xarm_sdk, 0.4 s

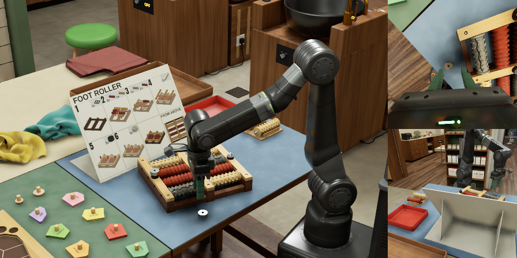R 376 259 89, 0 0 -100, 73 -69 0, 43. Base. Camera -529 1541 1168, 51 -71 -48, -81 -58 -1
arm.set_servo_cartesian([375.6, 258.6, 89.5, -180.0, -0.1, 46.5])
arm.set_gripper_position(333)
base.move(0.0, 0.0, 0.0)

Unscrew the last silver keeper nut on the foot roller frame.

arm.set_servo_cartesian([439.7, 252.2, 105.6, -180.0, 0.1, -5.1])
base.move(-0.2, 0.1, 0.0)
